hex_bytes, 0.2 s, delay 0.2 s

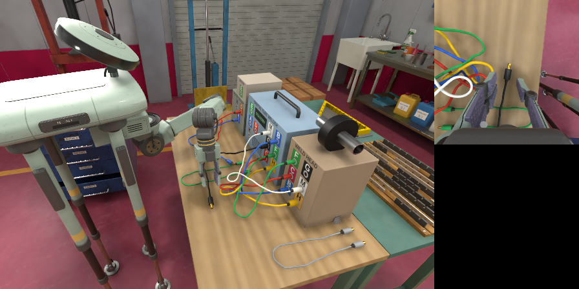R -23 613 642, 8 97 -24, -95 0 -32, 39. Base. Camera 1549, 0 57 82, 100 0 0

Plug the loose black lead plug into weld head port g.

7B87FD8E37E9802853ACC800800800
